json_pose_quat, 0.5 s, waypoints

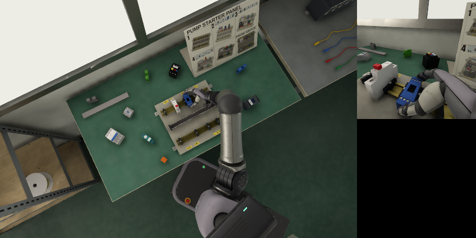R 383 -436 35, 42 57 -71, 81 -59 0, 68, tips 14 0 105, 20 81 105, 6 81 104, -8 36 47. Base. Camera 297 -139 1204, 7 -15 -99, -89 -45 0
{"arm": {"position": [0.383, -0.436, 0.035], "rotation": [0.172, -0.824, -0.419, -0.340], "gripper": 0.068, "thumb": [0.014, 0.000, 0.105], "index": [0.020, 0.081, 0.105], "middle": [0.006, 0.081, 0.104], "ring": [-0.008, 0.036, 0.047]}, "base": [0.000, 0.000, 0.000]}

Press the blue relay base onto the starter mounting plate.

{"arm": {"position": [0.383, -0.437, 0.039], "rotation": [0.174, -0.823, -0.419, -0.341], "gripper": 0.053, "thumb": [0.017, 0.040, 0.099], "index": [0.019, 0.058, 0.104], "middle": [0.005, 0.059, 0.102], "ring": [-0.008, 0.035, 0.047]}, "base": [0.000, 0.000, -0.001]}
